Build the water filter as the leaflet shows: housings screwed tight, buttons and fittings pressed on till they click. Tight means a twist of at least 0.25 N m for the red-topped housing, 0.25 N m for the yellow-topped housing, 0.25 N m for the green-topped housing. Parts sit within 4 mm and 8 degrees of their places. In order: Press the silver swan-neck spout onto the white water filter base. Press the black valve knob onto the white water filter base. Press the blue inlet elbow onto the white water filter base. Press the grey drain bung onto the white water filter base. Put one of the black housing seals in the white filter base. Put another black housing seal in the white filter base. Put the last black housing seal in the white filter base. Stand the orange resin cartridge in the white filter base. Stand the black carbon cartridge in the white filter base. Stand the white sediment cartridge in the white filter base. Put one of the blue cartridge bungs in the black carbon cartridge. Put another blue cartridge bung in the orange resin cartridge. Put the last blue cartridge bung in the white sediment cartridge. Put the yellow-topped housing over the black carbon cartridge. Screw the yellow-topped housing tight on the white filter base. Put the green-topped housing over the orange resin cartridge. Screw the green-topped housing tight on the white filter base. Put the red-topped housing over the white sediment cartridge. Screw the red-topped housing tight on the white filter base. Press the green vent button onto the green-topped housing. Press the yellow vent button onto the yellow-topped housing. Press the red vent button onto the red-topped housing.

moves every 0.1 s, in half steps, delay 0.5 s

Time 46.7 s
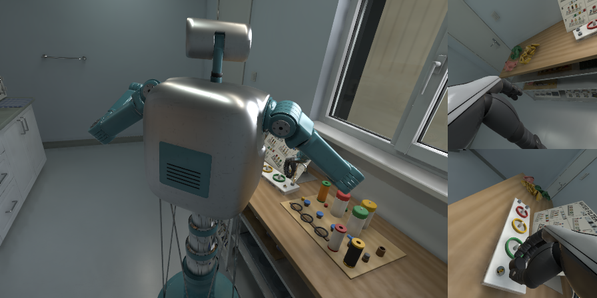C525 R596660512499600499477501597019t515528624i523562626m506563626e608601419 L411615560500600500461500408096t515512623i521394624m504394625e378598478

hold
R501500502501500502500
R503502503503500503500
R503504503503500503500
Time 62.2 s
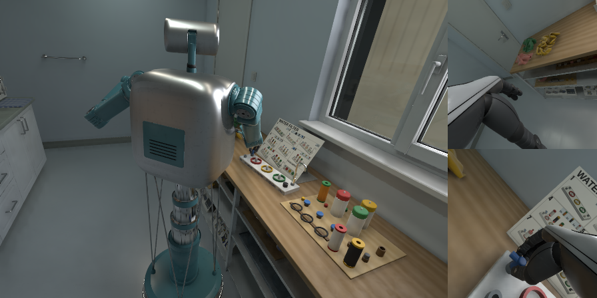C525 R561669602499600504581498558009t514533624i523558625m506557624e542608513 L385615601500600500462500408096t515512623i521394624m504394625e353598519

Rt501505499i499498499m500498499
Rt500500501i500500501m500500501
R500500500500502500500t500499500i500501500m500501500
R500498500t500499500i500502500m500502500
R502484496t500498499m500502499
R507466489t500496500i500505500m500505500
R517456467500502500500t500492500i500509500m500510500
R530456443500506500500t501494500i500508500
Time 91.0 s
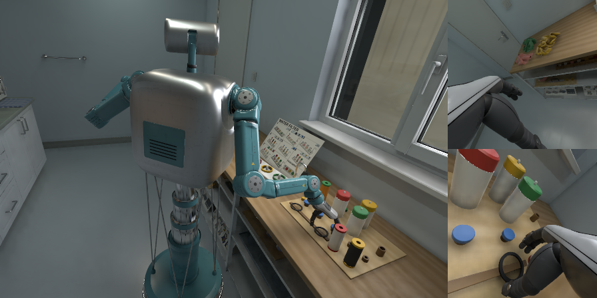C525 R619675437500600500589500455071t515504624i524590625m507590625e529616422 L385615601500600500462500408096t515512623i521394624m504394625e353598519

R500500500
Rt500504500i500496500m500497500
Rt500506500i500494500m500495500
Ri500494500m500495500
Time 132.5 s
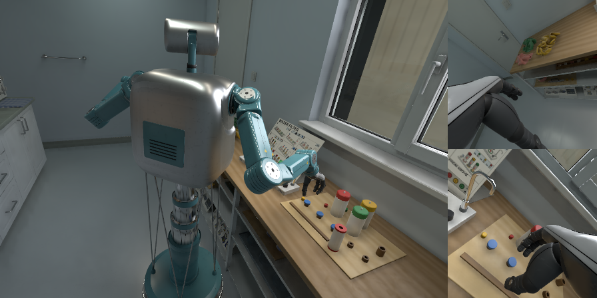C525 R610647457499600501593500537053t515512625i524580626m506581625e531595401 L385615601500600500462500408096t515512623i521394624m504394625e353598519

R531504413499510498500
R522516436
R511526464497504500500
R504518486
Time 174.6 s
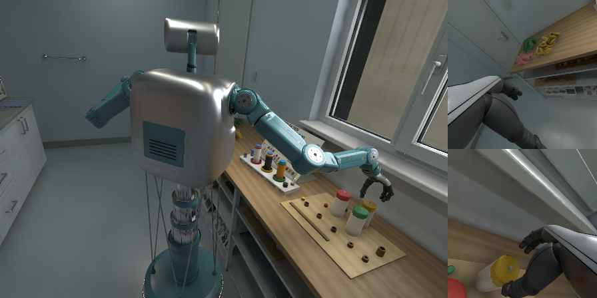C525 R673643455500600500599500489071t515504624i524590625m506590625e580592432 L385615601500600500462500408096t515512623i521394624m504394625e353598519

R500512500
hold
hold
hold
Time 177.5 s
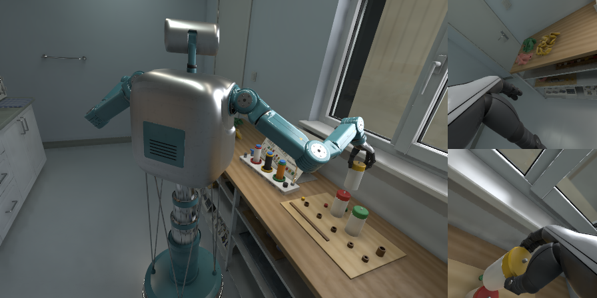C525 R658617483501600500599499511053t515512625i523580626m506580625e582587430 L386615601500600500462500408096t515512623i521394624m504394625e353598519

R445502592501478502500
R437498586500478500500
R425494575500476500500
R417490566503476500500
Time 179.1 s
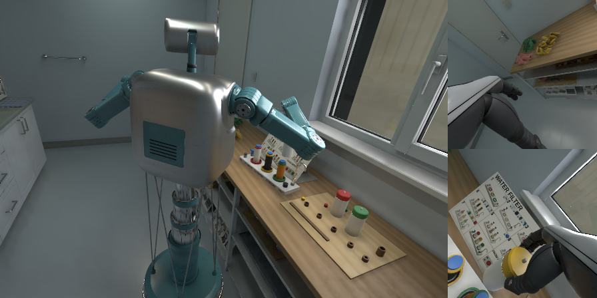C525 R595614548501600500570500571053t515512625i523580626m506580625e589591463 L386615601500600500462500408096t515512623i521394624m504394625e353598519

hold
R498502501
hold
hold
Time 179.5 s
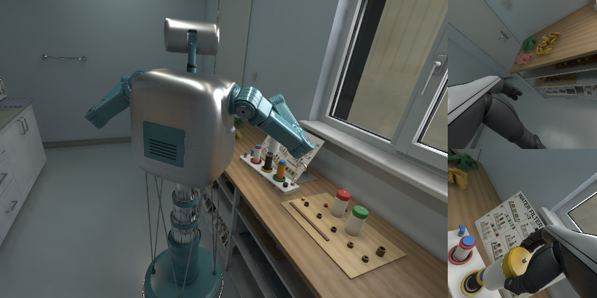C525 R580616557500600500561500579053t516512625i523580626m506580625e585597473 L385615601500600500462500408096t515512623i521394624m504394625e353598519

hold
R502504499500500503500
R502512499501500504500
R500538500
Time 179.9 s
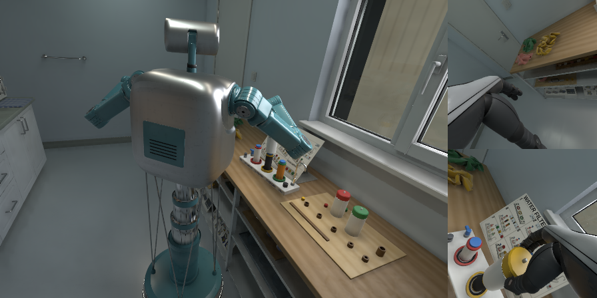C525 R579617558500600500560500580053t516512625i523580626m506580625e585597474 L385615601500600500462500408096t515512623i521394624m504394625e353598519

R499566498
R499578498
R500578500e489518478
R500570500
R500560500
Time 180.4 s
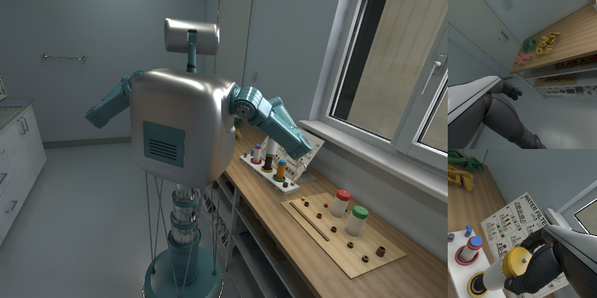C525 R579621558498600501560500580053t516512625i523580626m506580625e584598472 L386615601500600500462500408096t515512623i521394624m504394625e353598519

R499546498
R499534498
R500524500
R500516500
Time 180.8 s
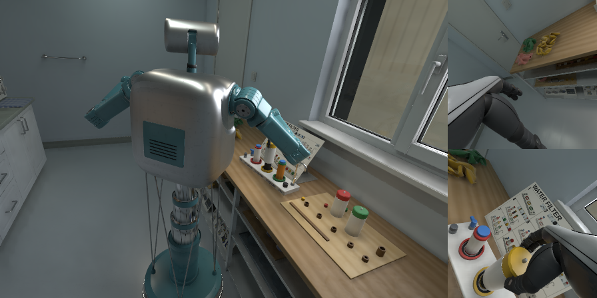C525 R579637558498600501560500580053t516512625i523580626m506580625e581603467 L386615601500600500462500408096t515512623i521394624m504394625e353598519

R500508500
hold
hold
R500500500500540500500
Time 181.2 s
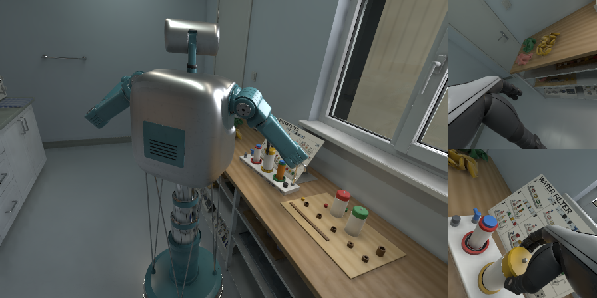C525 R579646558498600501560500580053t516512625i523580626m506580625e579605466 L385615601500600500462500408096t515512623i521394624m504394625e353598519

R500500500500578500500
R500500500500594500500
R500500500500594500500e440532575
R500500500500596500500
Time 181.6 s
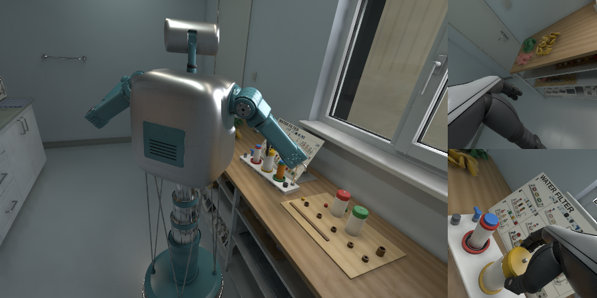C525 R579647558498600501560500580053t516512625i524580626m506580625e579605466 L385615601500600500462500408096t515512623i521394624m504394625e353598519

R500498500499594498500
R501496504499580498500e399526579
R501496502500568500500e368528574
R499498498500562500500e372510572
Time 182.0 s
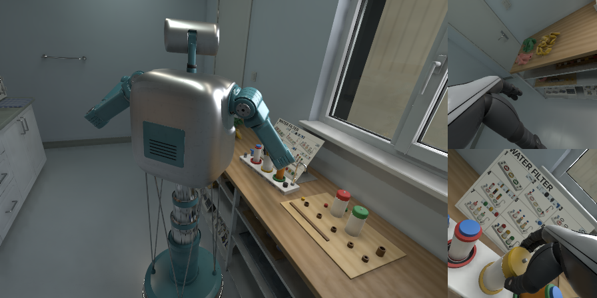C525 R579647558498600502595501530053t515512625i524580626m506580625e567614478 L385615601500600500462500408096t515512623i521394624m504394625e353598519

R502498499499572498500e391480585
R502498499499586498500e410454598
R500498500499592498500e437432602
R500498500499590498500e466420592
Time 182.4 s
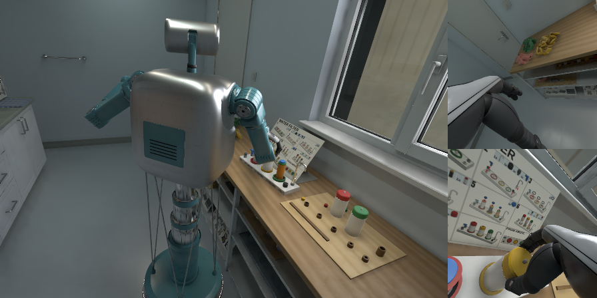C525 R579647558499600503596502471053t514512625i523579626m506580626e547619494 L386615601500600500462500408096t515512623i521394624m504394625e353598519

R498498501500560500500t503524496m500491498
R498498501500524500500
hold
hold
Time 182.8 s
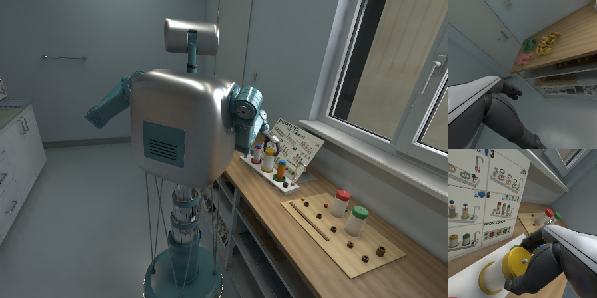C525 R579647558500600502563501422053t514511625i524579626m506579626e528611514 L385615601500600500462500408096t515512623i521394624m504394625e353598519

R500498500500498500500t503519497i499490498m500492498
R500498500500496500500t501508499i500496499m500496499
R500498500500496500500t500499500i500500501m500501500
R500498500500488500500t499499500i500501500
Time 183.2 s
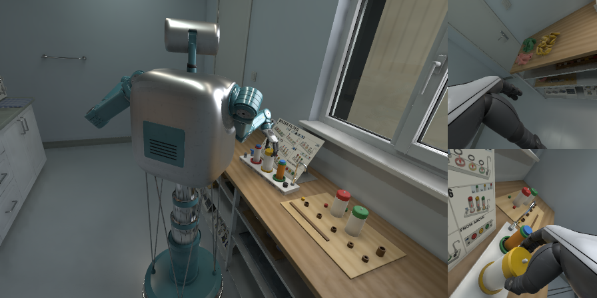C525 R579647558501600501539501408053t515512625i524579626m506580626e528603521 L386615601500600500462500408096t515512623i521394624m504394625e353598519

R503498500500454500500t499498500i500501500m500502500e499540462
R503500500500416500500t499498500i500502500m500502500e520572422
R500500500498396501500t500496500i500504500m500505500e549578397
R497502500498392501500t500495500i500506500m500506500e571562389
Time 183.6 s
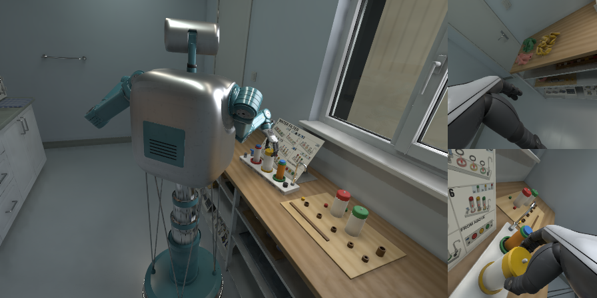C525 R579647558501600501541501409055t516511625i524581626m506580626e527604520 L386615601500600500462500408096t515512623i521394624m504394625e353598519

R497504500498390501500t500497500m500504500e571546392
R497504500498390501500t500499500
R497502500498392501500t500501500e556520405
R500500500498394501500
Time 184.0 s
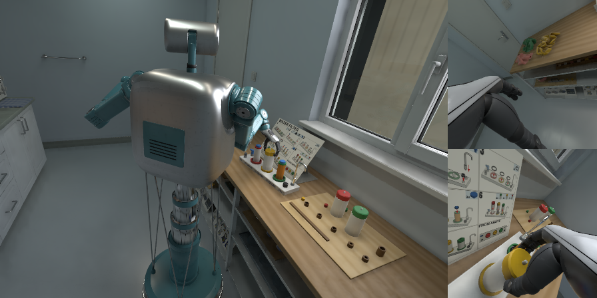C525 R580646558501600501581500441060t515508625i524583626m506584626e532616507 L385615601500600500462500408096t515512623i521394624m504394625e353598519

R502500499501392502500
R502500499501392502500
R503500500501392502500
R503498500500394503500
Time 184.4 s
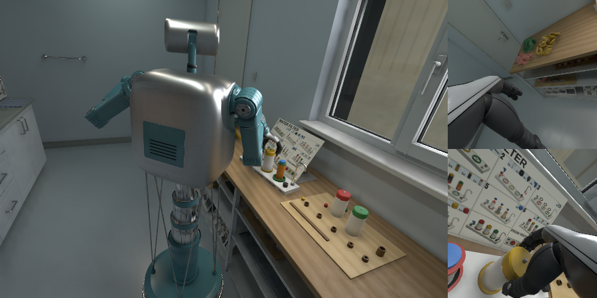C525 R579647558500600500598500518067t515505625i524588626m506587626e545623485 L385615601500600500462500408096t515512623i521394624m504394625e353598519

R504498499501394504500
R506498500503394503500
R506498500503394503500
R506496500500394503500
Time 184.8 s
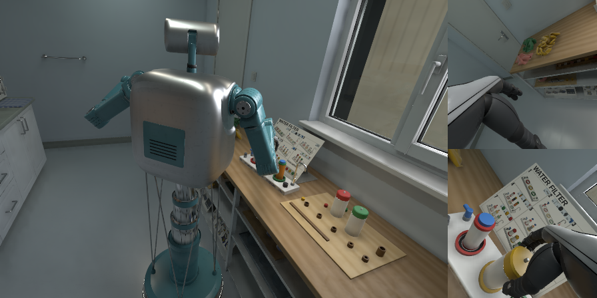C525 R578647558501600499555500583067t515506625i524588626m506587626e560620468 L385615601500600500462500408096t515512623i521394624m504394625e353598519

R507496502500392503500
R505496503501392502500
R503496503503394503500
R501496502500394503500
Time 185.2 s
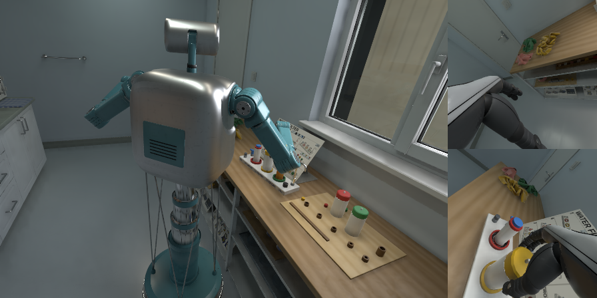C525 R578647558501600499480501598067t515506625i524588626m506587626e576608465 L386615601500600500462500408096t515512623i521394624m504394625e353598519

R501496502498392501500
R503496503500392500500
R501498502500392500500
R501498502499400498500
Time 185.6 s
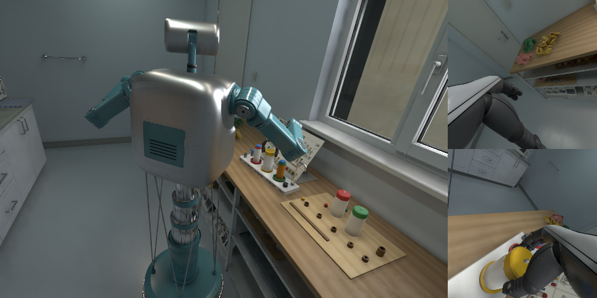C525 R579647558500600500416500554067t515506625i524588626m506587626e581600480 L386615601500600500462500408096t515512623i521394624m504394625e353598519

R503496500499438498500
R503496500499476498500
R502500499
hold
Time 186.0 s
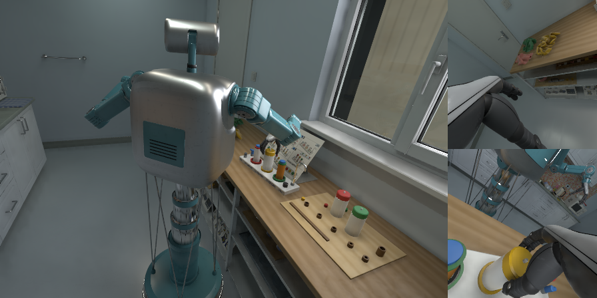C525 R579647558499600501403499478067t515506625i524588626m506587626e577591503 L386615601500600500462500408096t515512623i521394624m504394625e353598519

hold
hold
hold
R500502500
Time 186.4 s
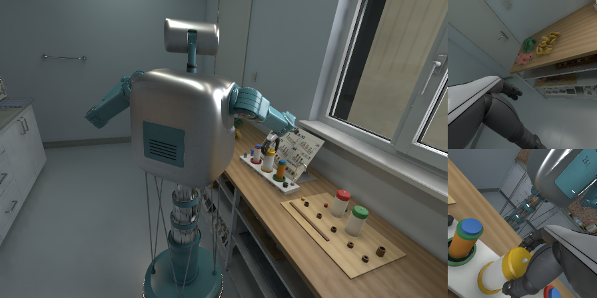C525 R579647558499600500413500451067t515506625i524588626m506587626e574587510 L386615601500600500462500408096t515512623i521394624m504394625e353598519

hold
hold
hold
R500500500500502500500t500504500i500496500m500495500
R500500500500504500500t500509500i500491500
